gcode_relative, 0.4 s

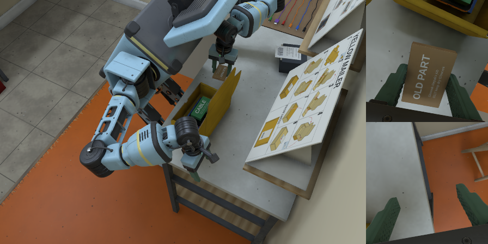R 455 -408 956, 26 0 -97, 2 -100 0, 80. L 310 48 919, 3 -10 -99, -99 -11 -2, 54. Base. Camera 652 -809 1951, -30 45 -84, 87 49 -4

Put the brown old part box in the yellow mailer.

T2 G91 G1 X-5.0 Y-97.9 Z15.8 A-2.2 B-0.4 C-6.0 S50.4
